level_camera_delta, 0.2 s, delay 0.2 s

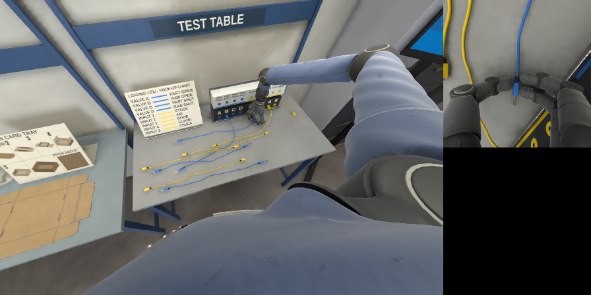R 246 837 763, 1 100 1, -64 0 77, 10, tips 0 -18 159, 15 15 160, -15 14 161. Base. Head -17 57. Camera 843, 0 85 53, 100 0 0

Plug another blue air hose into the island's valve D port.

R500500500500500500496t500500499i500492500m500499499 E501500
